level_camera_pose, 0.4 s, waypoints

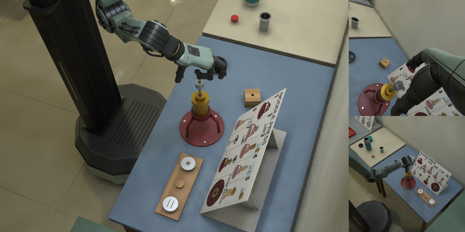R -5 1061 844, 0 100 0, 99 0 13, 115, tips 19 -13 148, 31 124 150, 8 125 150, -13 49 80. Base. Camera 1388, -7 84 54, 100 8 0
R499765461500600500599500513115t500500500i500500500m500500500r500500500 B500500500

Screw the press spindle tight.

R498773461500600500599500513089t500517501i501488500m500485500r500500499
